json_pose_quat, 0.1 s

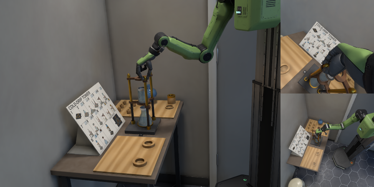R 541 -278 322, 0 0 -100, 91 -42 0, 8, tips 15 34 124, 24 58 125, 5 57 125, -10 41 58. Base. Camera 1110 1218 780, -32 -89 -32, -93 36 -8
{"arm": {"position": [0.541, -0.278, 0.322], "rotation": [0.002, -0.842, -0.539, 0.001], "gripper": 0.008, "thumb": [0.015, 0.034, 0.124], "index": [0.024, 0.058, 0.125], "middle": [0.005, 0.057, 0.125], "ring": [-0.010, 0.041, 0.058]}, "base": [0.000, 0.000, 0.000]}

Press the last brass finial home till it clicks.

{"arm": {"position": [0.541, -0.277, 0.322], "rotation": [0.002, -0.843, -0.538, 0.000], "gripper": 0.000, "thumb": [0.017, 0.048, 0.118], "index": [0.022, 0.049, 0.122], "middle": [0.005, 0.050, 0.122], "ring": [-0.010, 0.042, 0.057]}}
